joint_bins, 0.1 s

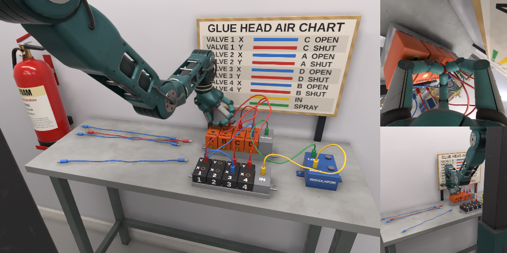R joints 6 36 66 1 -101 71, 599 -143 98, 17 -62 -77, 15 -75 64, 8, tips 0 -9 131, 12 7 136, -12 7 136. Torso joints 766. Base. Camera -190 -326 534, 80 35 -48, 37 -93 -5

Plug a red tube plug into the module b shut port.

128 128 128 128 128 128 0 128 128 128 128 128 128 128 128 128 128 128 128 128
